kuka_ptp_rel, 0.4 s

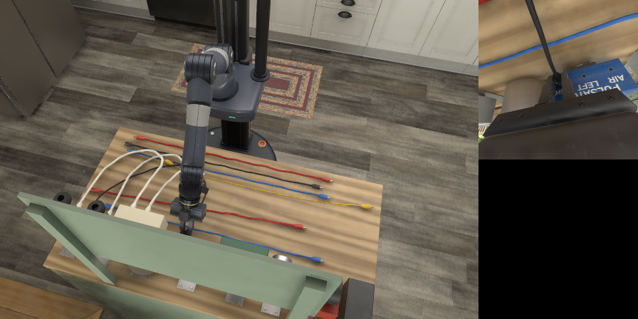R joints -9 58 61 -11 29 16, 746 84 54, 54 -1 -84, 1 100 -1, 15. Torso joints 578. Base. Camera 1177 400 1288, -52 -15 -84, -26 97 -1

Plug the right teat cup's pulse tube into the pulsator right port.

PTP_REL {A1 -0.06, A2 0.11, A3 -0.79, A4 0.46, A5 1.81, A6 -0.55}
GRIP(0.0)
SET_base({forward -0.3, left -0.1, turn_left 0.00})
